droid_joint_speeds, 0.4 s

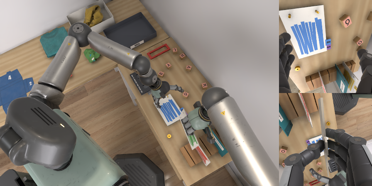R joints 125 44 -118 116 -69 35 12, 437 -176 1059, -19 19 -96, -84 47 26, 0, tips 0 -8 144, 23 7 146, 0 7 146, -23 7 146. L joints 97 27 -107 109 -58 -11 -40, 534 27 923, 26 -25 -93, 82 -46 34, 124, tips 0 72 145, 23 -70 146, 0 -70 146, -23 -69 147. Torso joints 745. Base. Camera 191 -289 1892, 24 41 -88, 68 -72 -15

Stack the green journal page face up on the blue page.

[-0.35, -0.01, 0.05, -0.56, 0.19, 0.38, 0.10, 1.00, 0.000, 0.000, 0.000, 0.000, 0.000, 0.000, 0.000, 0.000, 0.000, 0.000, 0.000, 0.000, 0.01, 0.25, 0.09, 0.32, 0.39, -0.29, -0.47, 0.02, 0.000, 0.000, 0.000, 0.000, 0.000, 0.000, 0.000, 0.000, 0.000, 0.000, 0.000, 0.000, 0.000, 0.000, 0.000, 0.000]
